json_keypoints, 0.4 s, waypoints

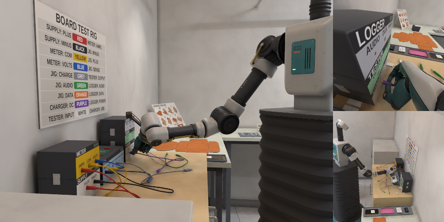R 463 -559 901, 40 -33 -86, -64 -77 0, 1, tips 17 34 106, 19 55 108, 7 45 63, -10 43 56, -22 42 51. Base. Camera 892 623 1198, -45 -89 -8, -89 45 -1
{"arm": {"points": [414.6, -518.9, 1003.3, 469.1, -550.6, 900.6, 456.0, -566.5, 900.7], "thumb": [17.0, 34.4, 106.3], "index": [18.6, 55.0, 108.4], "middle": [6.6, 45.1, 63.2], "ring": [-10.1, 42.9, 56.0], "little": [-21.7, 41.6, 51.1]}, "base": [0.0, 0.0, 0.000]}

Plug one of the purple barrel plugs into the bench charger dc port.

{"arm": {"points": [416.1, -519.6, 1003.1, 470.7, -551.7, 900.6, 458.0, -567.2, 900.7], "thumb": [20.3, 54.4, 94.3], "index": [22.5, 36.0, 94.4], "middle": [6.5, 44.4, 63.1], "ring": [-10.1, 42.9, 57.0], "little": [-21.2, 41.6, 51.4]}, "base": [-0.3, 0.1, -0.001]}
